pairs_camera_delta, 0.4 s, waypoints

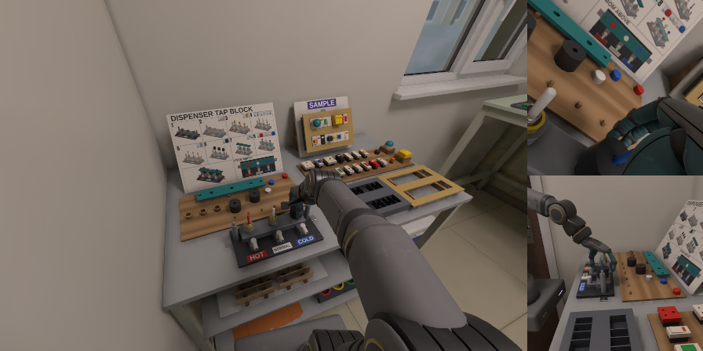R 100 105 620, 0 79 61, -13 -61 79, 44, tips 12 11 105, 18 67 106, 3 68 106. Camera 538, 0 -79 -62

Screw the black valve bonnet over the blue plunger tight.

position x=+2 y=+0 z=+0 rotation rx=+0.6 ry=-40.4 rz=-31.6 grip=+2 thumb thumb_x=+0 thumb_y=-1 thumb_z=+0 index index_x=-1 index_y=+1 index_z=+0 middle middle_x=+0 middle_y=+0 middle_z=+0
